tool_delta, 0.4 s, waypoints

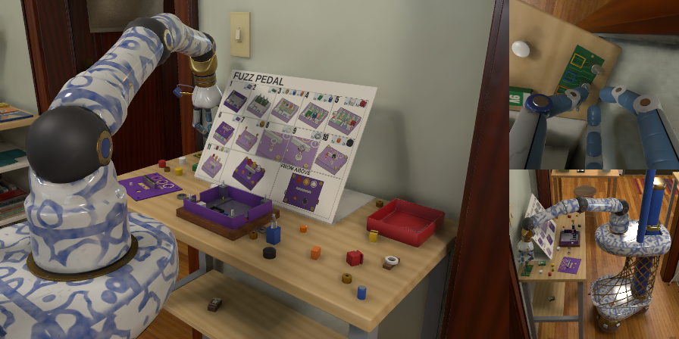R -125 353 1317, 5 97 24, 74 -20 64, 17, tips 0 -17 147, 14 8 146, -14 8 146. Base. Camera 432, 0 34 94, 100 0 0

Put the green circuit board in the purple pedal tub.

R493500510501501500501i501501500m499501500 B500500500
